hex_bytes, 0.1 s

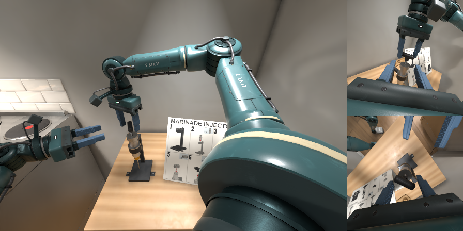R -166 289 397, 1 100 -1, -89 1 46, 61. L -255 281 345, 80 9 59, 60 -1 -80, 50. Base. Head -49 32. Camera 1352, 0 52 85, 100 0 0

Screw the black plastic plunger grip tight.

80380A8017FE8045739428008008008008008008B1800800800800800
